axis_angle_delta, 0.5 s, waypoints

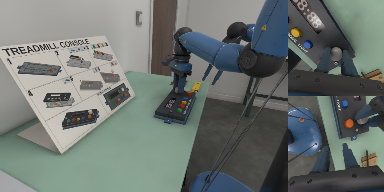R 247 -102 86, 31 21 -93, 95 -4 31, 35. L 367 -39 47, 0 0 -100, 71 -71 0, 29. Base. Camera 223 675 328, 37 -83 -41, -91 -41 2

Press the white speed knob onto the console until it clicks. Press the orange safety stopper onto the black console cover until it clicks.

right position: 0.0 0.0 0.0
left position: 0.0 0.0 -0.4; rotation: 0.58 -0.80 0.19 0.1; gripper: 2.1
base: 0.0 0.0 0.0
